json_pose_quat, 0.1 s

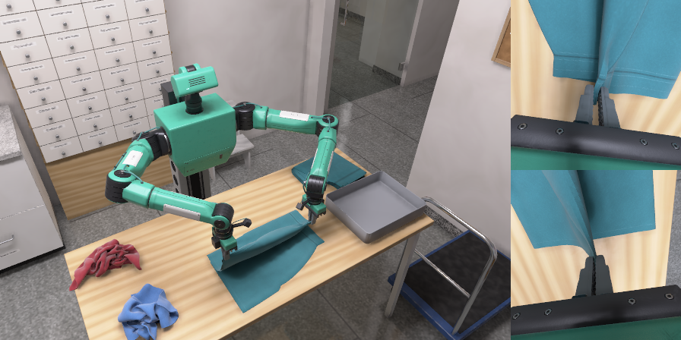R 664 -176 169, 0 0 -100, 100 0 0, 2. L 618 270 81, -1 1 -100, -100 -1 1, 8. Base. Camera 1590 -586 1369, -68 40 -62, 51 86 -1
{"right": {"position": [0.664, -0.176, 0.169], "rotation": [0.000, 0.706, 0.709, 0.002], "gripper": 0.002}, "left": {"position": [0.618, 0.270, 0.081], "rotation": [0.002, 0.711, -0.703, -0.006], "gripper": 0.008}, "base": [0.000, 0.000, 0.000]}

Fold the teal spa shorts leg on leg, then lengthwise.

{"right": {"position": [0.691, -0.175, 0.145], "rotation": [0.003, 0.706, 0.709, 0.004], "gripper": 0.000}, "left": {"position": [0.624, 0.270, 0.071], "rotation": [0.001, 0.711, -0.704, -0.005], "gripper": 0.005}}
